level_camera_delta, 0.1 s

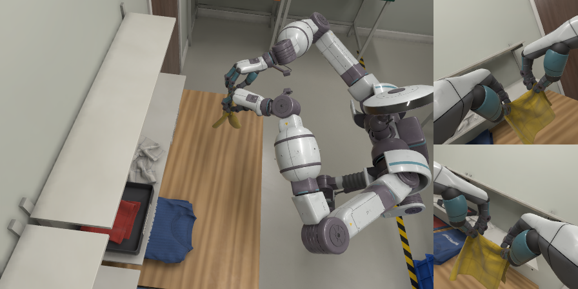R 136 962 981, -42 88 -22, -89 -44 -10, 0, tips 23 52 152, 30 72 155, 6 69 153. L 125 963 875, -36 88 29, 85 44 -27, 0, tips 23 -52 151, 30 -69 154, 6 -66 152. Base. Camera 2194, 5 81 58, 100 -7 0

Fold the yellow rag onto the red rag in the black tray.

R500499500t501518493i499484494m500495498 L500500499t502483492i500514495m500503498 B502504500
